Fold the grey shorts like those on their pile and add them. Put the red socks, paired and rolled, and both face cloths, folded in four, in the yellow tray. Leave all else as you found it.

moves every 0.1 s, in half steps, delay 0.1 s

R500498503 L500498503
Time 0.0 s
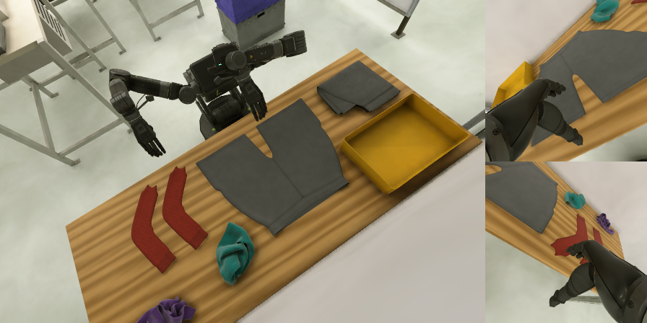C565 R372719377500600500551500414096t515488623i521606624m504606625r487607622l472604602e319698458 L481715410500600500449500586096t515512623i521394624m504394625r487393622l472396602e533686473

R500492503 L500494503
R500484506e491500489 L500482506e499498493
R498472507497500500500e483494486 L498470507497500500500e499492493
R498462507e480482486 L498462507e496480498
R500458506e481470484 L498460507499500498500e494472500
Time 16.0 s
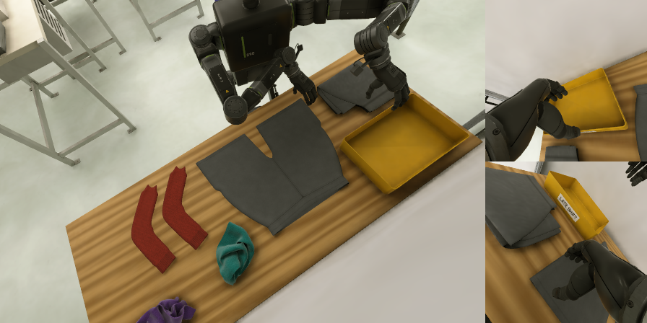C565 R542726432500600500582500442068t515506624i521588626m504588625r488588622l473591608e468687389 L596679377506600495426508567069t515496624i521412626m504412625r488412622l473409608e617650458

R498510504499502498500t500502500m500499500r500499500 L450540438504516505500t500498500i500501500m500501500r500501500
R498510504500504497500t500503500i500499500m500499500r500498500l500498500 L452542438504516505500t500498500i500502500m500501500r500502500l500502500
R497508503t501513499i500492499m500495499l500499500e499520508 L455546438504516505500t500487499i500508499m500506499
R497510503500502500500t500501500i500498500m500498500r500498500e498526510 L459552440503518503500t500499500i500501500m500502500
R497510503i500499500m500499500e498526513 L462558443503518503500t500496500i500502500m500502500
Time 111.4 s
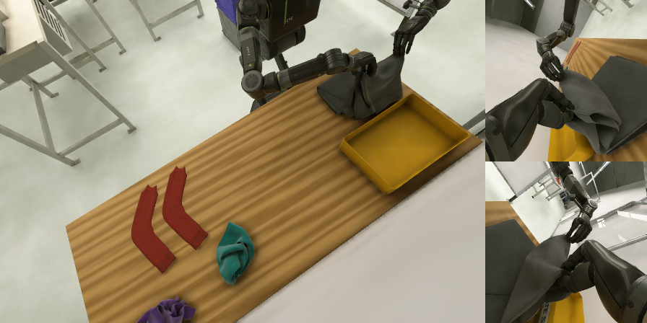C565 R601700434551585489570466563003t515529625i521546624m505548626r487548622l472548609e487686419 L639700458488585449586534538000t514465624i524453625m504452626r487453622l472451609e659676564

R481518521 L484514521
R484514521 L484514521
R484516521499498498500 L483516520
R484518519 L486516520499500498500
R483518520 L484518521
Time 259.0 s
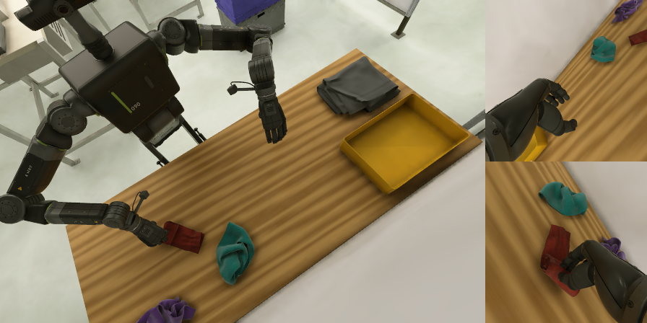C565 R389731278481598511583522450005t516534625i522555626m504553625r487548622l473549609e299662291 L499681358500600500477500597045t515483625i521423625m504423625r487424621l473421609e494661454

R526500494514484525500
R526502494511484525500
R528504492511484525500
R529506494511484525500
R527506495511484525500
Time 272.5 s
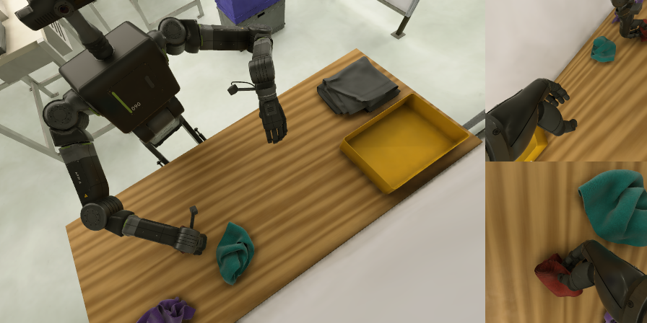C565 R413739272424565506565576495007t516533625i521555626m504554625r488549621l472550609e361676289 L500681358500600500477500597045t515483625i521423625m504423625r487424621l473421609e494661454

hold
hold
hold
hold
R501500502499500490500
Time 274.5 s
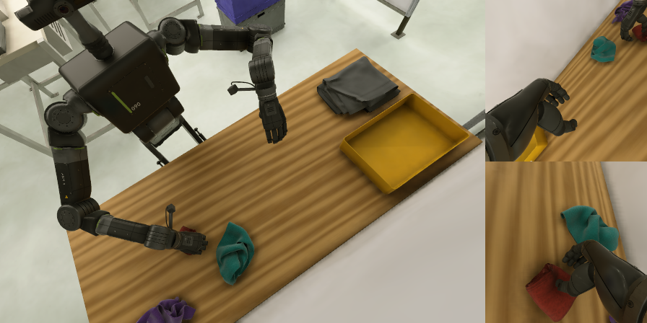C565 R418739272479598502597521492039t515520624i521574626m504573625r488573621l473576609e331681290 L500681358500600500477500597045t515483625i521423625m504423625r487424621l473421609e494661454

hold
R500498503499500496500
Rt500501500
hold
hold
R503490500t499499500i500502500m500503500r500503500l500503500
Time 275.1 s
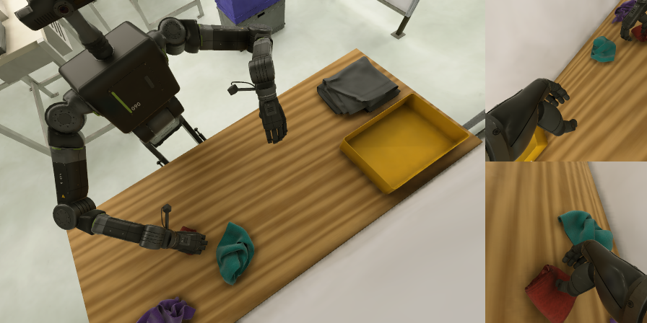C565 R419739272483599501598517492039t515520624i521574626m504573625r488573621l473576609e328681290 L500681358500600500477500597045t515483625i521423625m504423625r487424621l473421609e494661454

R506480500t499492500i500508500m500508500r500509500l500508500
R508474501t500484500i500513500m500513500r500513500l500513500
R506474500t500482500i500516500m500516500r500516500l500515498
R503474500t501482500i500516500m500517500r500517500l500514496
R500474500500502500500i500512500m500512500l500509496
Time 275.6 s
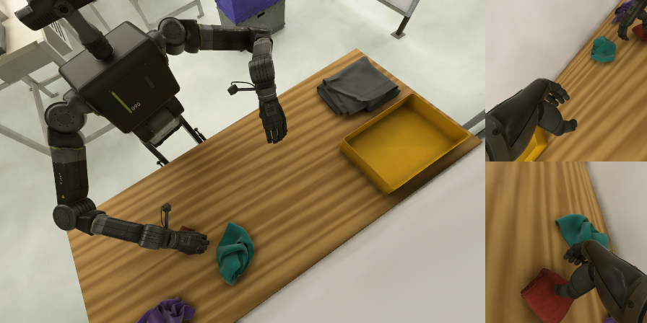C565 R420734272483599501598517492071t515504625i521589626m504589625r487589622l472592608e329680289 L500681358500600500477500597045t515483625i521423625m504423625r487424621l473421609e494661454

R496478501499506496500
R490480501498510491500e473488496
R483484501499512490500e465488499
R479484503499512490500
R476488502499510490500
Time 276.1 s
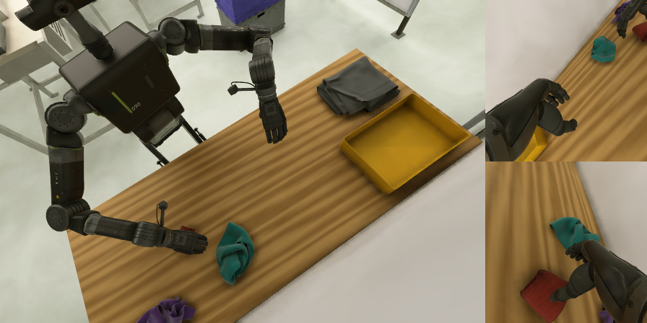C565 R418729272489599501598511485089t515495625i521599626m504598625r487598622l473596607e322677289 L500681358500600500477500597045t515483625i521423625m504423625r487424621l473421609e494661454

R474490501498510491500
R474492501499508493500
R474492504499508493500
R474494504498508494500
R473496502499506496500
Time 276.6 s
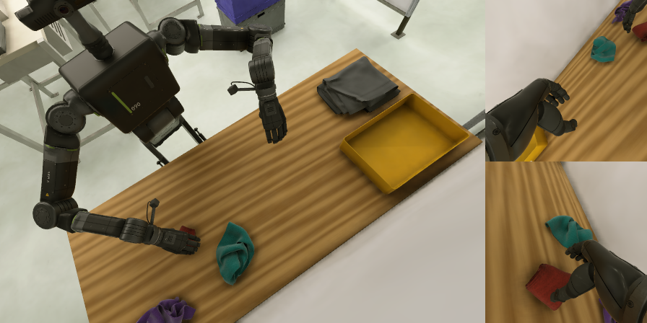C565 R412727272497600501597503476089t515495625i521599626m504598625r487598622l473596607e312674291 L500681358500600500477500597045t515483625i521423625m504423625r487424621l473421609e494661454

R474496501500506494500
R476496502500506494500
R484498503
hold
R500498500
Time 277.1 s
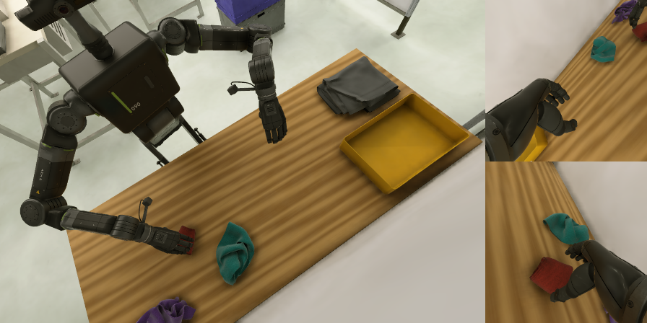C565 R407727272500600500596500472089t515495625i521599626m504598625r487598622l473596607e307672292 L499681358500600500477500597045t515483625i521423625m504423625r487424621l473421609e494661454

hold
hold
hold
R491500505497500490500t500504500i500497500m500495500r500495500l499497501
R482504510493500480500
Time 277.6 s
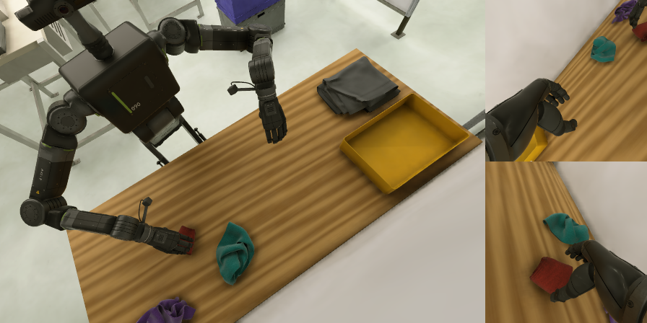C565 R406727272503600500596497472087t515496625i521598626m504597625r487597622l473594607e305671292 L500681358500600500477500597045t515483625i521423625m504423625r487424621l473421609e494661454

R479508510493500477500t500504500i500497500m500495500r500495500
R484510509493500477500t500503500i500497500m500496500r500496500
R487514506493502477500t499504500i500497500
R490518506493500477500i500497500
R492520506493500477500i500497500
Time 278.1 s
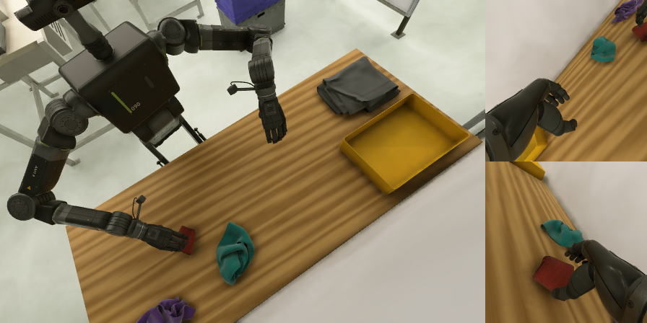C565 R403731274527596492592472473074t515503625i521592626m504591625r488591621l473589609e295669298 L499681358500600500477500597045t515483625i521423625m504423625r487424621l473421609e494661454

R494524505493500480500t500502500i500500499m500499500
R497530503495500485500t500500499
R500532500498500491500t500501500i500501500
R506536500t500499500i500499500
R509534498i500498500
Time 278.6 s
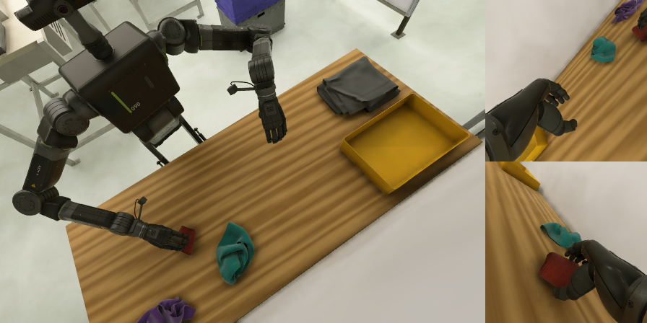C565 R403738274536593490589462474073t515503625i521592625m504590625r488591621l473589609e294675302 L499681358500600500477500597045t515483625i521423625m504423625r487424621l473421609e494661454

R507520499
hold
Rm500501500
Rt501500500
Rt501501500i500497500m500498500r500498500l499500500
R500506500t501504500i500494500m500495500r500495500l500497500
Ri500494500r500495500l500497500
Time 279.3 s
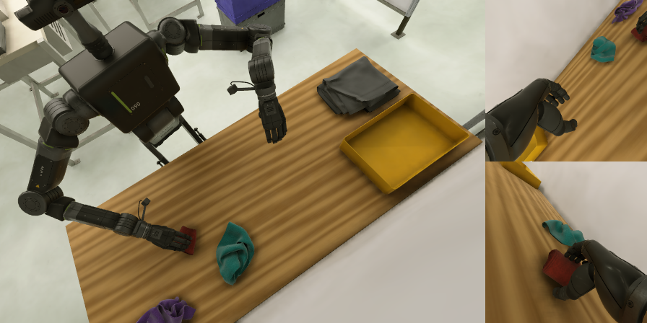C565 R404741274536593490589463474068t515504624i521586625m504587625r488588621l473585610e295676302 L499681358500600500477500597045t515483625i521423625m504423625r487424621l473421609e494661454

R503506500t500505500i500494500m500495500r500495500l500499499
R504506499t500505500i500494500m500495500r500495500l499502499
R504508499t500505500i500495500m500495500r500495500l499503498
Rt500505500i500495500m500495500r500495500l499507498
Rt500505500i500495500m500495500r500495500l499508498
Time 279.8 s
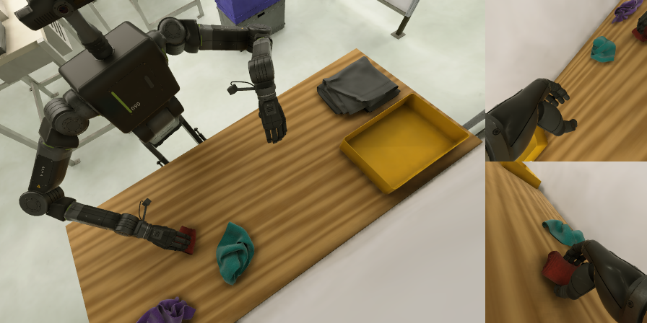C565 R405741274536593490589463474054t515510624i521579625m504580625r488580622l473584610e296677302 L499681358500600500477500597045t515483625i521423625m504423625r487424621l473421609e494661454

R502508499t500505500i500495500m500495500r500495500
R503508500t500505500i500495500m500495500r500495500
R503508500t500505500i500495500m500495500r500495500
Rt500505500i500495500m500495500r500495500
R502508499i500495500m500494500r500495500
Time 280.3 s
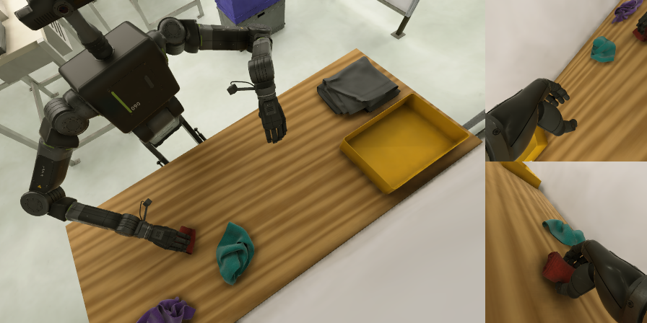C565 R405742274536593490589463474042t515516624i521573625m504574626r488574622l472590609e296677302 L499681358500600500477500597045t515483625i521423625m504423625r487424621l473421609e494661454

R503508500t500504500i500495500m500494499r500495500
R503508500i500495500m500494500r500495500
Rt500503501i500495500m500494500r500495500
R502508499t500503501i500494500m500494500r500495500
R502510499t500504500i500494499m500493499r500495500
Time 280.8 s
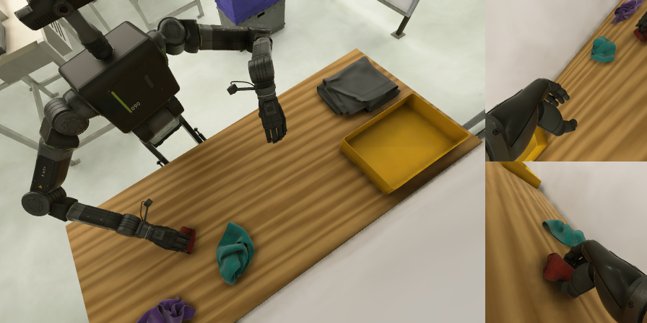C565 R406742274536593490589462474033t515520624i521568626m504567626r488567622l472590609e297678302 L499681358500600500477500597045t515483625i521423625m504423625r487424621l473421609e494661454

R503512500t500505500i500493500m500493499r500495500
R503512500t500505500i500493500m500493499r500494500
Rm500493499r500494500
R500512500t500505500i500491499m500493499r500494500
R500514500t500501500m500498499r500494499
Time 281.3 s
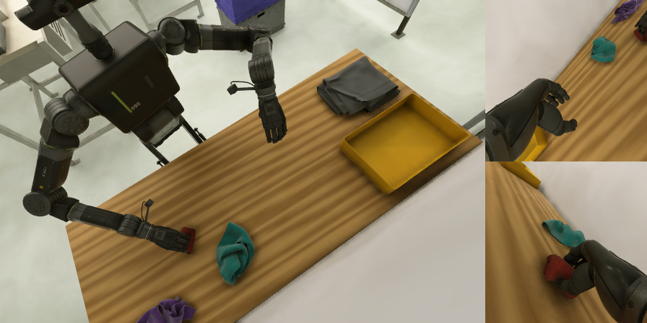C565 R407742273537592489589462474024t515523625i521561627m503562626r488559622l472590609e298678302 L499681358500600500477500597045t515483625i521423625m504423625r487424621l473421609e494661454

Rt500506499i500493498m501497499r500494499
R498516501t501511498i499492497m501495498r500494499
Rt501515497i499490497
hold
hold
Rm500495499
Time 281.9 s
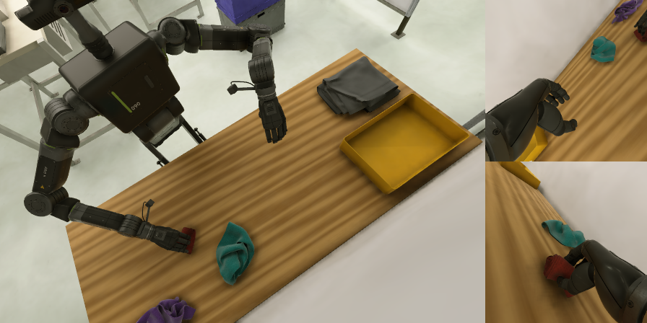C565 R407742273537592489588461474018t515527624i521560626m504560626r487556623l472590609e298679302 L499681358500600500477500597045t515483625i521423625m504423625r487424621l473421609e494661454

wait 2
R496492501i499490497m500495498
R496468501
R498454501
R498446501500502500500t501511497
R498442504500508500500i500492497r500497499
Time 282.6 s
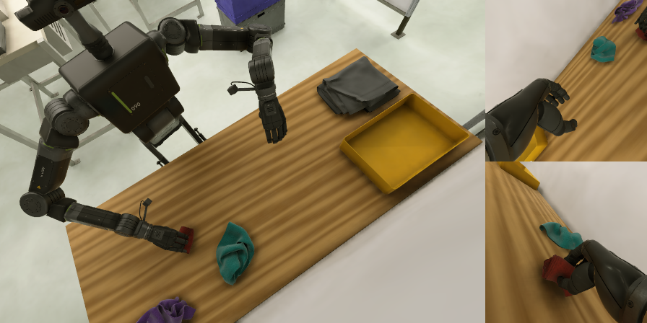C565 R407734273536593489589462473016t515527624i521558626m504558625r487554622l472590609e295675301 L499681357500600500477500597045t515483625i521423625m504423625r487424621l473421609e494661454

R495442504500516500500
R493444504500520500500
R488444505500522500500
R483446504500522500500
R480450504500520500500
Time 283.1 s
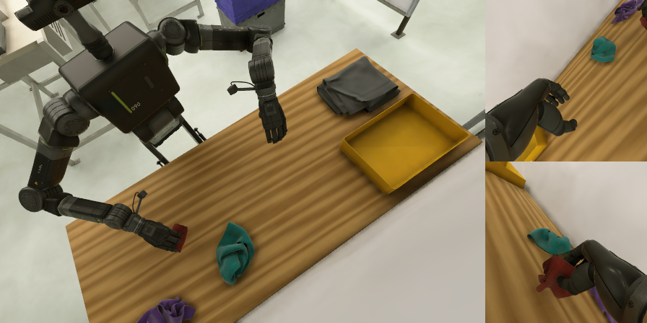C565 R405720274534593484584463460016t515527624i521557626m504558625r487553622l472590609e291679308 L499681358500600500477500597045t515483625i521423625m504423625r487424621l473421609e494661454

R478450505500520500500
R474452506500520500500
R472452508500520500500
R474458506498518501500
R484472503498512501500
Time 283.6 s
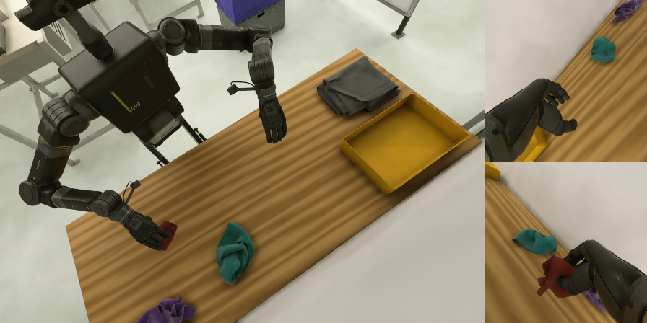C565 R397706275530593477574462444016t514527624i521557626m504558625r487553622l472590609e287679313 L499681358500600500477500597045t515483625i521423625m504423625r487424621l473421609e494661454

hold
hold
hold
hold
hold
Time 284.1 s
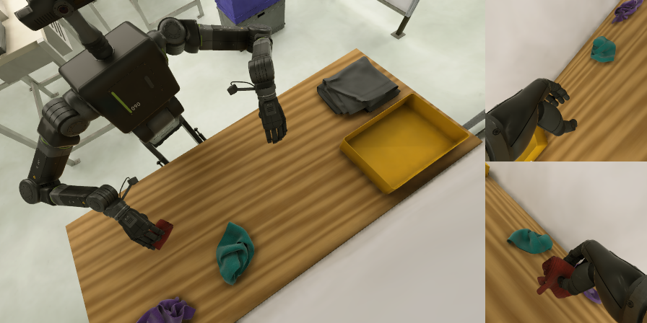C565 R396705275529593477573463442016t514527624i521557626m504558625r487553622l472590609e287679313 L499681358500600500477500597045t515483625i521423625m504423625r487424621l473421609e494661454

hold
hold
R503500500
hold
hold
hold
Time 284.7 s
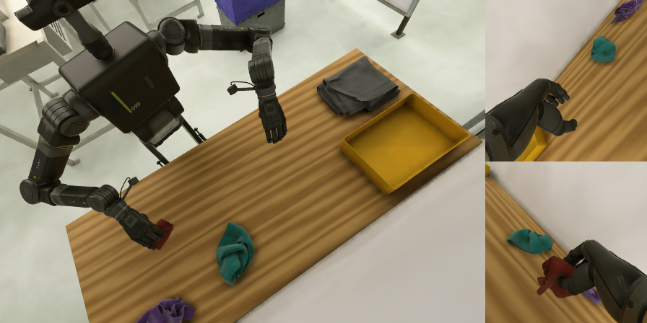C565 R397705275529593477573463443016t514527624i521557626m504558625r487553622l472590609e287679313 L499681358500600500477500597045t515483625i521423625m504423625r487424621l473421609e494661454

B500501500
B501505499
B502511498
B503518497
B504524495
B504529494
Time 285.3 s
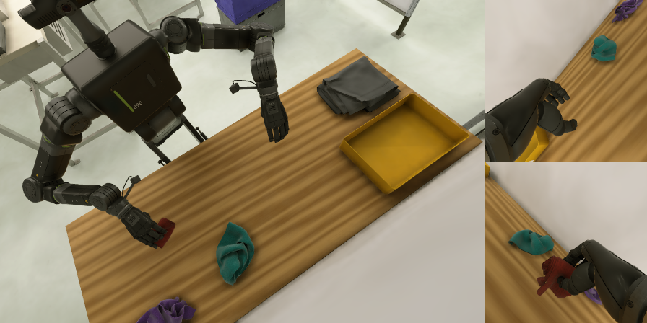C565 R400706278529593477572462442016t514527624i521557626m504558625r487553622l472590609e292680318 L503681360501600500477500597045t515483625i521423625m504423625r487424621l473421609e500661458

B505535493
B506540493
R500498500 B507545491
B508548490
B509552490
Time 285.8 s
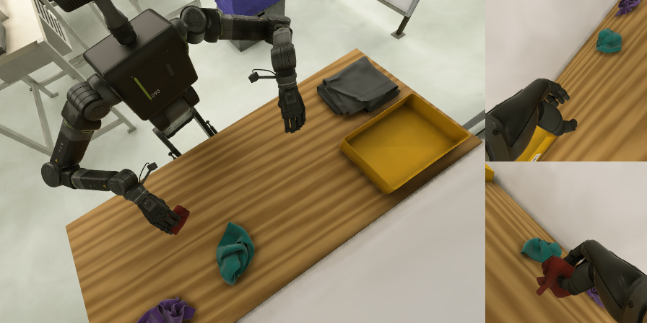C565 R416705292528593475570462440016t514527624i521557626m504558625r487553622l472590609e308679334 L522681370500600500481500598045t515483625i521423625m504423625r487424621l473421609e521661467

B509556489
B510560488
B510561488
B511564488
B511565487
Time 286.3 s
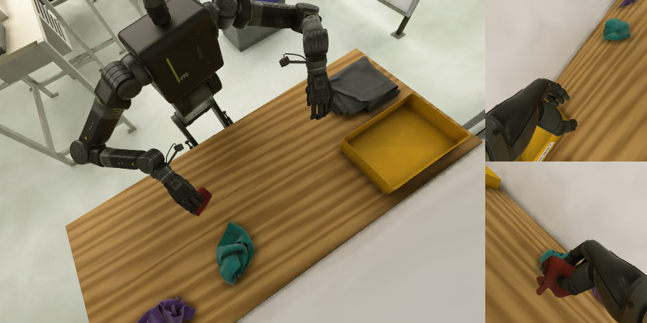C565 R436705308527593474568462437016t514527624i521557626m504558625r487553622l472590609e333679357 L545681382500600500485500599045t515483625i521423625m504423625r487424621l473421609e551661480

B511567487
B511568487
B511568487
B511567486
B511566487
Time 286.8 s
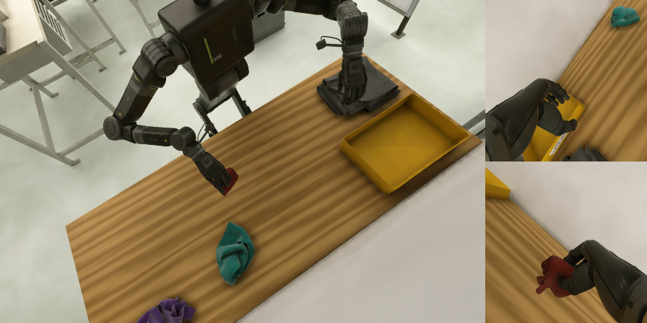C565 R462705327526593473565462434016t514527624i521557626m504558625r487553622l472590609e361679381 L575681395500600500490500599045t515483625i521423625m504423625r487424621l473421609e585661493

B511564488
B510563488
B510559488
B509555489
B509553490
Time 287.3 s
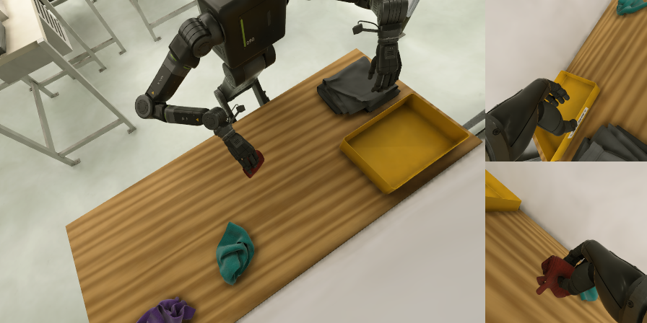C565 R490705345524593472561463430016t514527624i521557626m504558625r487553622l472590609e388679401 L606681407500600500495500600045t515483625i521423625m504423625r487424621l473421609e617661503

B508548490
B507543491
B506539492
B505534494
B504529495
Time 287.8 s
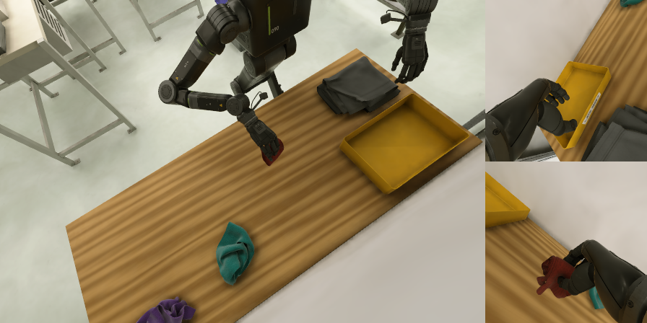C565 R507705355524593471559463428016t514527624i521557626m504558625r487553622l472590609e408679415 L625681414500600500498500600045t515483625i521423625m504423625r487424621l473421609e640661509

B504523496
B503518496
B502511497
B501505499
hold
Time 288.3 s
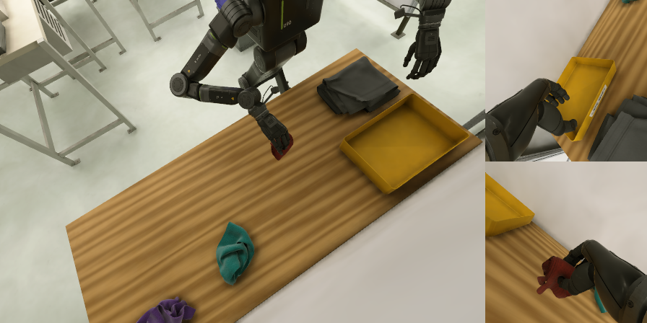C565 R513705359523593470558463428016t514527624i521557626m504558625r487553622l472590609e415679420 L632681416500600500499500600045t515483625i521423625m504423625r487424621l473421609e648661511

hold
hold
hold
hold
hold
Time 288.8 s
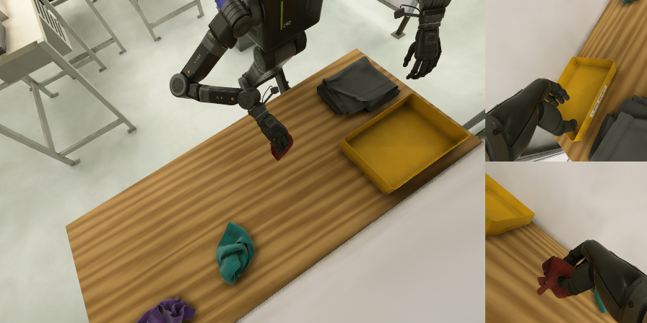C565 R513705359523593471558463428016t514527624i521557626m504558625r487553622l472590609e415679420 L632681416500600500499500600045t515483625i521423625m504423625r487424621l473421609e648661511

hold
hold
hold
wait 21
B504501500
B515504500
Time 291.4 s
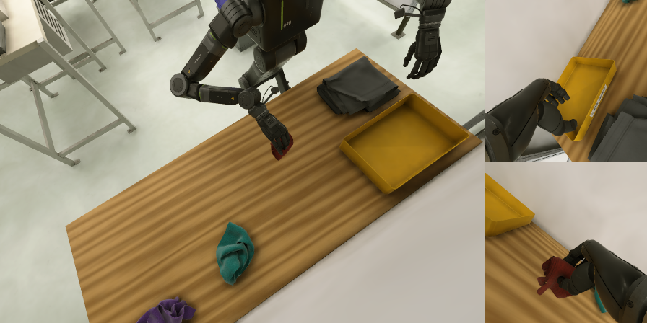C565 R513705359523593471558462428016t514527624i521557626m504558625r487553622l472590609e415679419 L632681416500600500499500600045t515483625i521423625m504423625r487424621l473421609e648661511

B526507500
B529508500
B521506500
hold
hold
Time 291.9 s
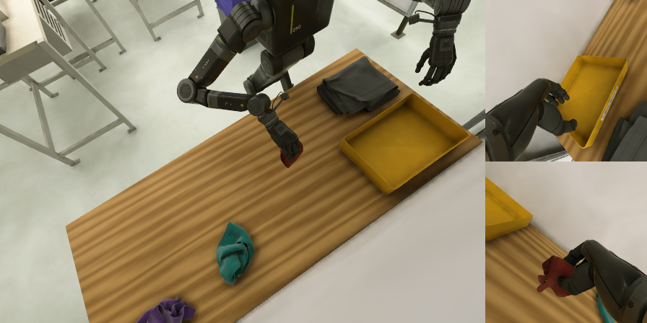C565 R524706349523593471558464427016t514527624i521557626m504558625r487553622l472590609e424679412 L643683406499600501499499600045t515483625i521423625m504423625r487423621l473421609e657661503

hold
hold
hold
hold
hold
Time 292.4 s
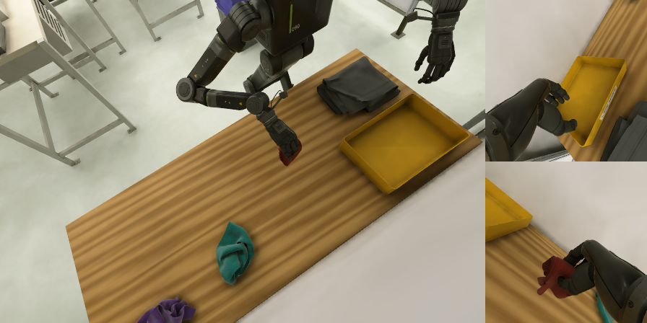C565 R521705351523593471558462428016t514527624i521557626m504558625r487553622l472590609e423679412 L640681408500600500499500600045t515483625i521423625m504423625r487424621l473421609e656661503

hold
hold
hold
R504498502
R533494501
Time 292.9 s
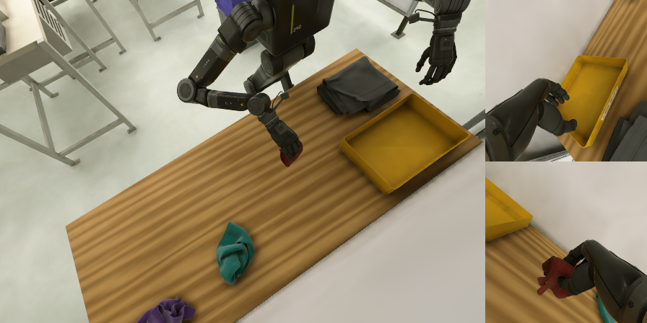C565 R522705351523593471558462428016t514527624i521557626m504558625r487553622l472590609e424680412 L640681408500600500499500600045t515483625i521423625m504423625r487424621l473421609e656661503

R564488504500502500500
R579486503
R581486502500502500500
R581488502500502500500
R579490503
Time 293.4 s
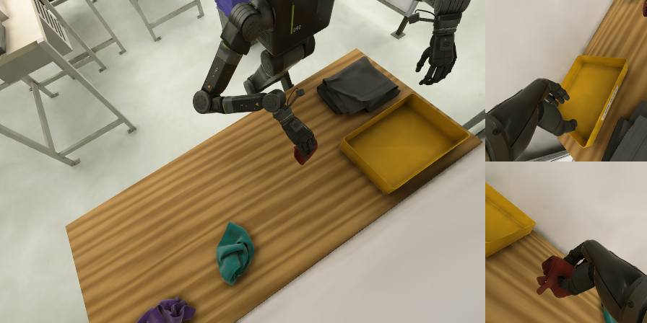C565 R539703351523593470557463427016t514527624i521557626m504558625r487553622l472590609e445694403 L641681408500600500499500600045t515483625i521423625m504423625r487424621l473421609e656661503

R579494501499502498500
R578494499
R580494498500502500500
R578496496
R577496495500502500500
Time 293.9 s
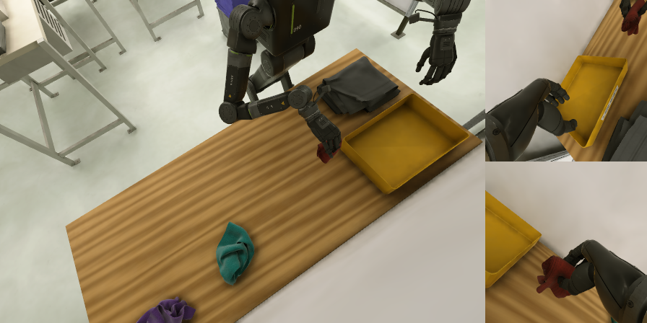C565 R562701351522593470556463426016t514527624i521557626m504558625r487553622l472590609e470702398 L641681408500600500499500600045t515483625i521423625m504423625r487424621l473421609e656661503

R576498493499504498500
R577498492
R576498490
R575500489502502499500e570490490
R575502489
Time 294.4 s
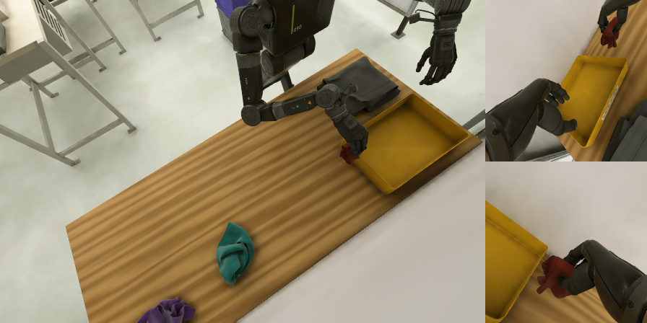C565 R583702349521593470555463425016t514527624i521557626m504558625r487553622l472590609e492701395 L641681408500600500499500600045t515483625i521423625m504423625r487424621l473421609e656661503

R573504487499502498500e562482489
R572506486e554472480
R571510484499502498500e557470483
R572512483
R571516482
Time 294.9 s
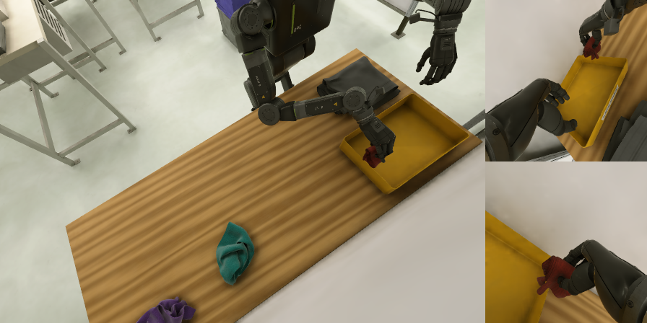C565 R604704344521593469553463424016t514527624i521557626m504558625r487553622l472590609e509694392 L641681408500600500499500600045t515483625i521423625m504423625r487424621l473421609e656661503

R568520479499502498500
R560530475
R552540474499502498500
R537554476497502497500e531476497
R523566481496500495500e515478487
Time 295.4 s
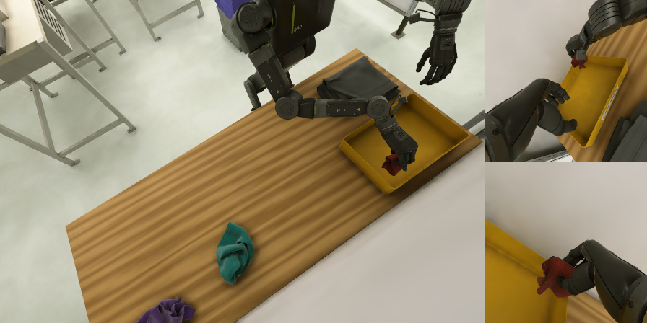C565 R623715337521592468552462424016t514527624i521557626m504558625r487553622l472590609e523688393 L641681408500600500499500600045t515483625i521423625m504423625r487424621l473421609e656661503

R510574484496500495500e509482489
R505570488e513484497
R500544494e513490500
R499514498
hold
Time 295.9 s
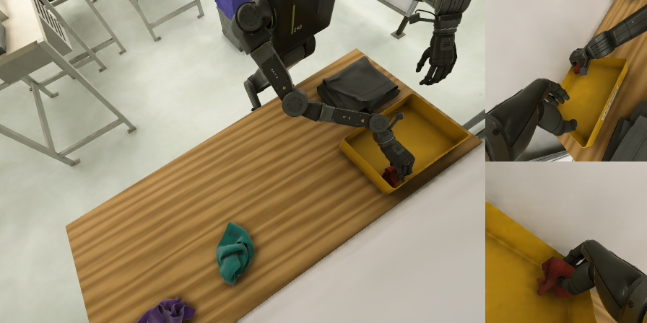C565 R625729334522591466551460424016t514527624i521557626m504558625r487553622l472590609e526684392 L641681408500600500499500600045t515483625i521423625m504423625r487424621l473421609e656661503

hold
hold
hold
R494496500
hold
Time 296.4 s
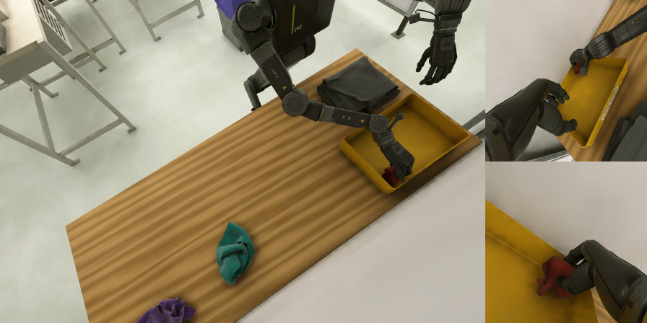C565 R625729334522591466551460424016t514527624i521557626m504558625r487553622l472590609e525684392 L641681408500600500499500600045t515483625i521423625m504423625r487424621l473421609e656661503

hold
R496498501
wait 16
R497504503
R495510504e502498499
R494512505499502498500e499498496
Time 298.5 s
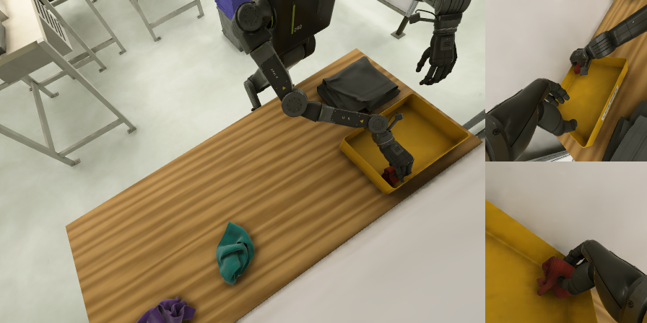C565 R624730335522592467552460424016t514527624i521557626m504558625r487553622l472590609e525684392 L641681408500600500499500600045t515483625i521423625m504423625r487424621l473421609e656661503

R492508506e496500495
R492508509499500498500
R491506511497500497500
R489504512497500497500
R489502515497500497500
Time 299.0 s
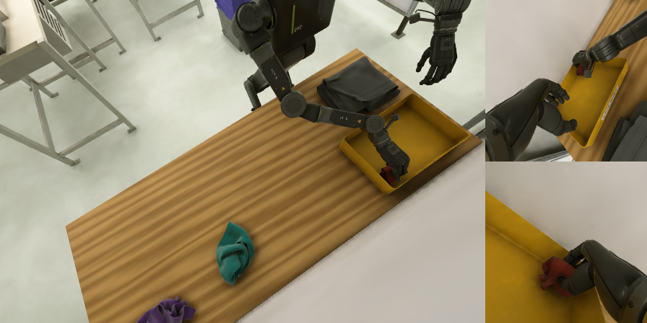C565 R623733337524591465550458425016t514527624i521557626m504558625r487553622l472590609e522687392 L641681408500600500499500600045t515483625i521423625m504423625r487424621l473421609e656661503

R489502515496500498500
R489504515
R489504512497500497500
R489504512
R490504513499500498500
